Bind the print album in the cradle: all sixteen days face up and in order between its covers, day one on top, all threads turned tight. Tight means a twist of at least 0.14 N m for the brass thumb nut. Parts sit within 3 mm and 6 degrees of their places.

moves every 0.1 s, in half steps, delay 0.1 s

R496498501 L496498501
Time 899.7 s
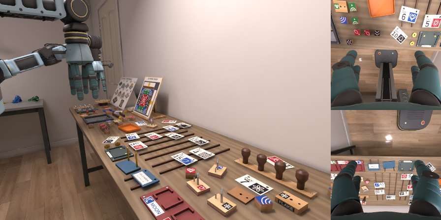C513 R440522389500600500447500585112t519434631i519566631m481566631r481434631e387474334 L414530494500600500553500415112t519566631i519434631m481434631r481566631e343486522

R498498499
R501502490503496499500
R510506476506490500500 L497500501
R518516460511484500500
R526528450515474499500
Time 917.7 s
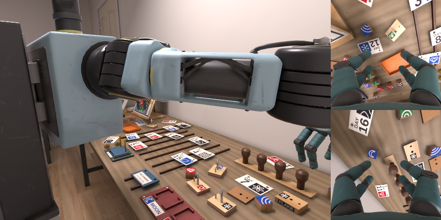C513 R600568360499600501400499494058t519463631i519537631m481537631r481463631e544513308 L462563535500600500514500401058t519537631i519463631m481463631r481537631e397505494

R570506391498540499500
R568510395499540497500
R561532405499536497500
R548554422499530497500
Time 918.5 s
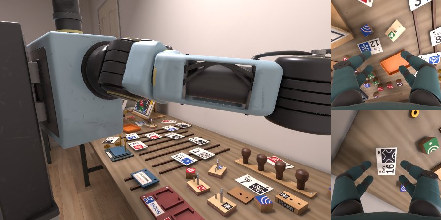C513 R618580333499600500405499530058t519463631i519537631m481537631r481463631e545516311 L462563535500600500514500401058t519537631i519463631m481463631r481537631e397505494

hold
hold
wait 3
R497498501
R497496503
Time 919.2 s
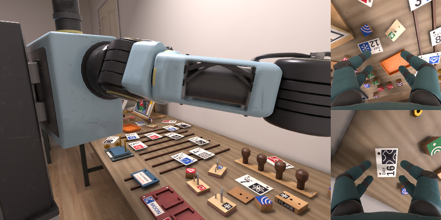C513 R618582333499600500405500530058t519463631i519537631m481537631r481463631e545516311 L462563535500600500514500401058t519537631i519463631m481463631r481537631e397505494

hold
hold
hold
R497516503
R496534505
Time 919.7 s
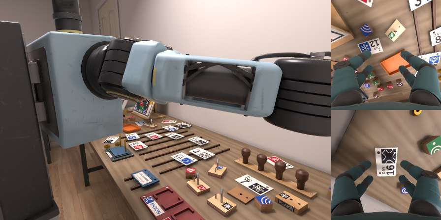C513 R618581334499600500405500530058t519463631i519537631m481537631r481463631e546516311 L462563535500600500514500401058t519537631i519463631m481463631r481537631e397505494

R496548505
R497548503
R497536501
R496520499
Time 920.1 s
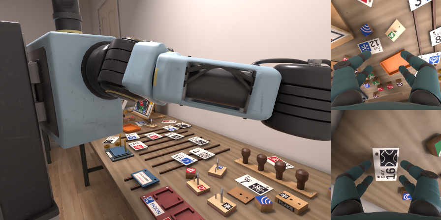C513 R618588335499600500405499530058t519463631i519537631m481537631r481463631e546519313 L462563535500600500514500401058t519537631i519463631m481463631r481537631e397505494

hold
hold
R498498499
Rt500506500i500494500m500494500r500506500
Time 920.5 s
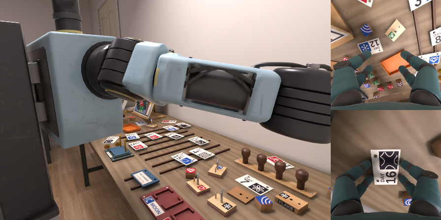C513 R618591334499600500405500530058t519463631i519537631m481537631r481463631e546520314 L462563535500600500514500401058t519537631i519463631m481463631r481537631e397505494

R498498499t500512500i500488500m500488500r500512500
Rt500512500i500488500m500488500r500512500
R497498497t500512500i500488500m500488500r500512500
Rt500503499i500496499m500495499r500505499
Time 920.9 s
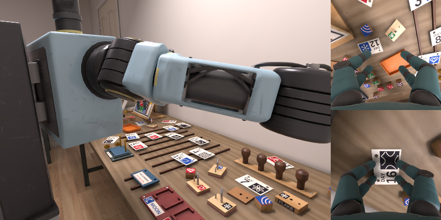C513 R618591334499600500405500530038t519473631i519528631m481527631r481472631e546520314 L462563535500600500514500401058t519537631i519463631m481463631r481537631e397505494

Rt500505498i500492498m500492498r500508498
Rt500506498i500490497m500490497r500509497
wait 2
R498472499
R498442499
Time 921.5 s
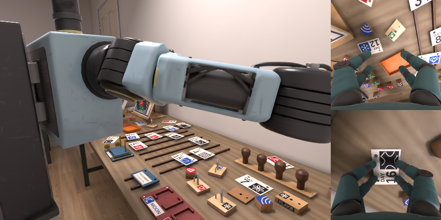C513 R618591334499600500405499530038t519474631i519527631m481527631r481473631e546520314 L462563535500600500514500401058t519537631i519463631m481463631r481537631e397505494

R496404501
R487384506
R461394527500496500500
R432422548500490500500
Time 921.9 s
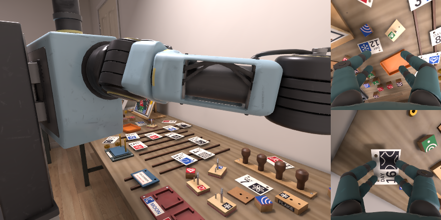C513 R617575335500600500405500530038t519474631i519527631m481527631r481473631e545515310 L462563535500600500514500401058t519537631i519463631m481463631r481537631e397505494

R405456566500486500500
R393480575502484501500
R388494579501482503500
R386500583501482503500
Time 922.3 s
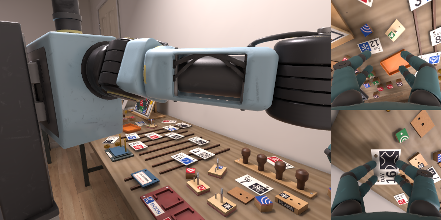C513 R602567346501600499402501522038t519474631i519527631m481527631r481473631e541511301 L462563535500600500514500401058t519537631i519463631m481463631r481537631e397505494

R384500583501482503500
R384500583501482503500
R384500583501482503500
R387500581501482503500
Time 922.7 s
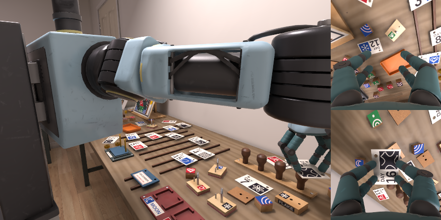C513 R583567360501600499401501512038t519474631i519527631m481527631r481473631e538510297 L462563535500600500514500401058t519537631i519463631m481463631r481537631e397505494

R387500581501482503500e517506523
R386500583501482503500e522510533
R384500583501484503500e527510543
R384500583501484503500
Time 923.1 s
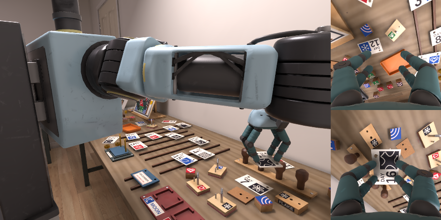C513 R563567374501600499400501501038t519474631i519527631m481527631r481473631e540511300 L462563535500600500514500401058t519537631i519463631m481463631r481537631e397505494

R387500581501482503500
R387500581501482503500
R387500581501482503500
R387500581501482503500
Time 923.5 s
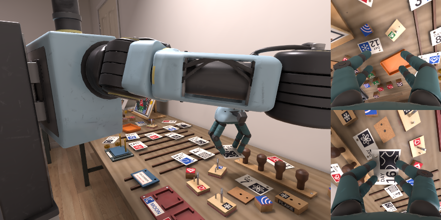C513 R544567388501600499400501491038t519474631i519527631m481527631r481473631e545514310 L462563535500600500514500401058t519537631i519463631m481463631r481537631e397505494

R387500581501482503500
R387500581502482501500e520520619
R388500579502484501500e512518625
R388498579502484501500
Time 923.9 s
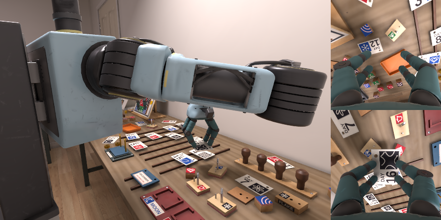C513 R525568403501600499402500480038t519474631i519527631m481527631r481473631e550519329 L462563535500600500514500401058t519537631i519463631m481463631r481537631e397505494

R388498579501484503500
R388498579501482503500
R390500580501482503500
R390500578502482501500
